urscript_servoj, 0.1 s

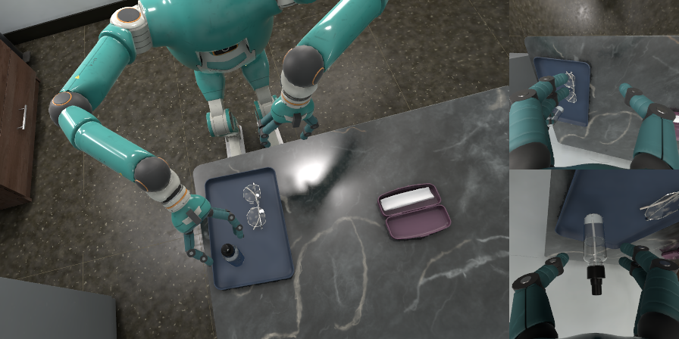R joints 129 61 -82 77 89 -50 -73, 763 -101 93, 57 37 -73, -53 85 0, 75, tips 0 -47 146, 12 45 147, -12 45 147. L joints 155 63 -99 86 -54 84 139, 563 105 162, 0 -20 -98, 5 98 -20, 75, tips 0 46 146, 12 -45 147, -12 -45 146. Torso joints 239. Camera 980 51 893, -43 -4 -90, 21 97 -15
servoj([2.2491, 1.0615, -1.4289, 1.3525, 1.5545, -0.8671, -1.2696]) # right
rq_move(103) # right
set_thumb([0.000, -0.047, 0.146]) # right
set_index([0.012, 0.045, 0.147]) # right
set_middle([-0.012, 0.045, 0.147]) # right
servoj([2.7064, 1.1059, -1.7309, 1.4948, -0.9393, 1.4672, 2.4207]) # left
rq_move(104) # left
set_thumb([0.000, 0.046, 0.146]) # left
set_index([0.012, -0.045, 0.147]) # left
set_middle([-0.012, -0.045, 0.146]) # left
set_torso([0.239])

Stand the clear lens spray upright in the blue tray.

servoj([2.2973, 1.1414, -1.4246, 1.4462, 1.5777, -0.9145, -1.2458]) # right
rq_move(93) # right
set_thumb([0.000, -0.049, 0.145]) # right
set_index([0.012, 0.048, 0.146]) # right
set_middle([-0.012, 0.048, 0.147]) # right
servoj([2.7083, 1.1051, -1.7305, 1.4923, -0.9390, 1.4694, 2.4200]) # left
rq_move(103) # left
set_thumb([0.000, 0.047, 0.146]) # left
set_index([0.012, -0.046, 0.147]) # left
set_middle([-0.012, -0.046, 0.146]) # left
set_torso([0.238])
